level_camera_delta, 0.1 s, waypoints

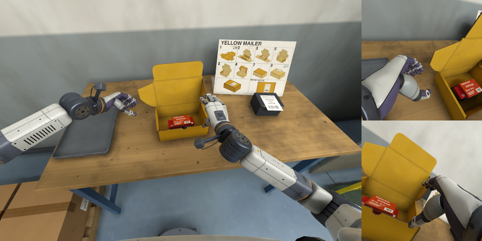R 95 434 429, -21 69 69, -9 -72 69, 96, tips 15 -12 123, 21 106 124, 4 106 125, -13 106 121, -28 104 102. L -210 452 472, 69 72 11, 17 0 -99, 54, tips 15 -13 125, 21 -81 125, 4 -81 125, -13 -82 122, -27 -84 109. Base. Head -2 49. Camera 579, 0 75 66, 100 0 0

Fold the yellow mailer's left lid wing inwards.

R446504499503501497499t500501501i500500500m500500500r500500500l500500500 L488483544504499479500t500501500i500500500m500500500r500500500l500500500 B500500500 E501498
